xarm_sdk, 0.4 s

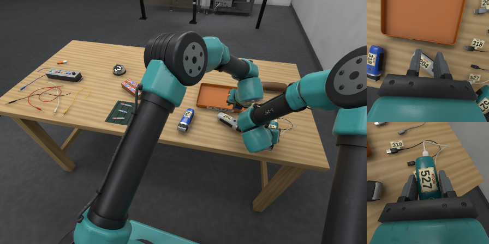R 635 -189 77, 75 -42 -50, -26 -90 36, 47. L 726 -13 117, 54 21 -82, 9 -98 -19, 30. Camera 45 23 718, 63 19 -76, 29 -96 0
right.set_servo_cartesian([635.3, -189.4, 77.0, 144.6, -51.8, 12.7])
right.set_gripper_position(423)
left.set_servo_cartesian([726.4, -13.5, 117.2, -167.0, -32.9, -2.1])
left.set_gripper_position(270)

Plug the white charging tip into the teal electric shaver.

right.set_servo_cartesian([634.6, -201.5, 74.6, 147.8, -52.5, 0.8])
right.set_gripper_position(280)
left.set_servo_cartesian([702.7, 80.0, 122.3, -166.6, -43.7, -5.1])
